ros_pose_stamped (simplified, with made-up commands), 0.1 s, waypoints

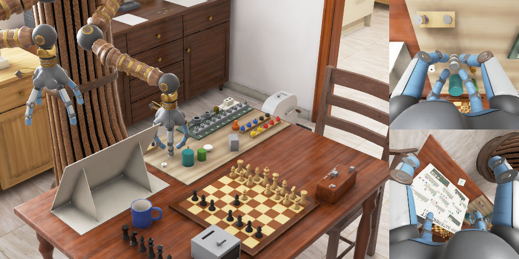R 450 -498 1089, 0 0 -100, 0 100 0, 195, tips 0 -110 179, 109 0 179, 0 109 179, -109 0 179. L 593 -67 813, 0 0 -100, -70 71 0, 40, tips 0 30 179, 31 0 179, 0 -30 179, -31 0 179. Base. Camera 2087 -1455 2042, -61 62 -49, 72 70 -1
right_pose: {position: {x: 0.4502, y: -0.4984, z: 1.0892}, orientation: {x: 0.000, y: -1.000, z: -0.001, w: 0.001}}
right_gripper: {position: 0.1954}
right_thumb: {thumb_x: 0.0000, thumb_y: -0.1096, thumb_z: 0.1789}
right_index: {index_x: 0.1094, index_y: 0.0000, index_z: 0.1790}
right_middle: {middle_x: 0.0000, middle_y: 0.1094, middle_z: 0.1790}
right_ring: {ring_x: -0.1094, ring_y: 0.0000, ring_z: 0.1790}
left_pose: {position: {x: 0.5927, y: -0.0672, z: 0.8133}, orientation: {x: 0.380, y: -0.925, z: 0.000, w: 0.000}}
left_gripper: {position: 0.0403}
left_thumb: {thumb_x: 0.0000, thumb_y: 0.0298, thumb_z: 0.1791}
left_index: {index_x: 0.0311, index_y: 0.0000, index_z: 0.1789}
left_middle: {middle_x: 0.0000, middle_y: -0.0301, middle_z: 0.1793}
left_ring: {ring_x: -0.0307, ring_y: 0.0000, ring_z: 0.1789}
base: {forward: 0.0000, left: 0.0000, turn_left: 0.000}

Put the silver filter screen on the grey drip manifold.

right_pose: {position: {x: 0.4504, y: -0.4987, z: 1.0892}, orientation: {x: 0.000, y: -1.000, z: 0.000, w: 0.001}}
left_pose: {position: {x: 0.5931, y: -0.0673, z: 0.8033}, orientation: {x: 0.384, y: -0.923, z: 0.001, w: -0.001}}
left_gripper: {position: 0.0305}
left_thumb: {thumb_x: 0.0000, thumb_y: 0.0238, thumb_z: 0.1791}
left_index: {index_x: 0.0261, index_y: 0.0000, index_z: 0.1789}
left_middle: {middle_x: 0.0000, middle_y: -0.0241, middle_z: 0.1793}
left_ring: {ring_x: -0.0257, ring_y: 0.0000, ring_z: 0.1789}
base: {forward: 0.0002, left: -0.0002, turn_left: 0.000}
